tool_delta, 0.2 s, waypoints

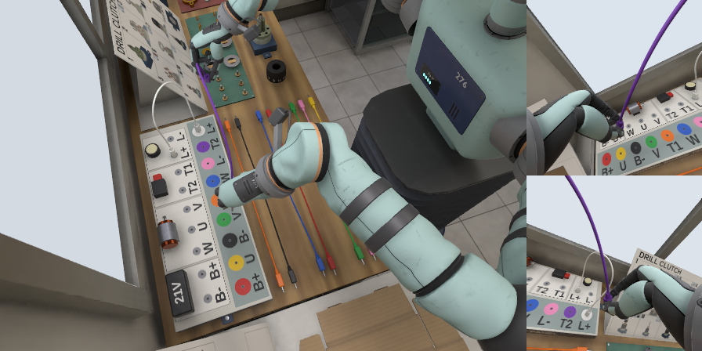R -137 528 511, -11 94 -31, -99 -9 9, 2, tips 13 29 104, 13 49 106, 6 37 54. L -69 520 225, -19 94 27, 87 4 49, 0, tips 7 -30 104, 15 -48 106, 5 -38 54. Base. Camera 746, -3 89 45, 100 3 0

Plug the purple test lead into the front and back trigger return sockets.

R523510475500515506498t501507498i501493498m500500500 L541482484500515497500t504484495i501516493m500500500 B500500500
